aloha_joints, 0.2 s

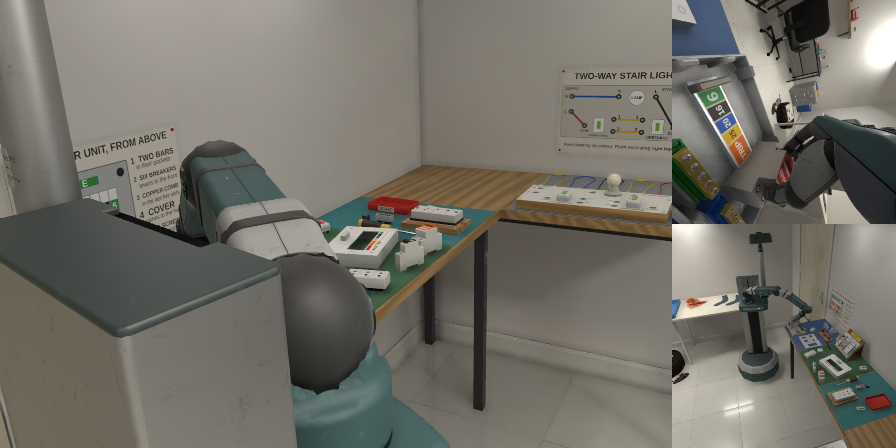R joints -66 75 48 106 132, 252 466 65, -54 -11 -83, 22 -98 -1, 25, tips 12 17 124, 17 70 125, 6 45 63. Torso joints 689. Base. Camera -241 -360 586, 66 69 -31, 71 -70 -6
[-1.148, 1.305, 0.833, 1.842, 2.298, 0.26, 0.012, 0.017, 0.124, 0.017, 0.070, 0.125, 0.006, 0.045, 0.063, 0.689, 0.000, 0.000, 0.000]

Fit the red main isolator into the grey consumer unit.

[-1.158, 1.271, 0.886, 1.816, 2.295, 0.11, 0.019, 0.053, 0.114, 0.020, 0.040, 0.113, 0.006, 0.045, 0.063, 0.688, 0.000, 0.000, -0.001]
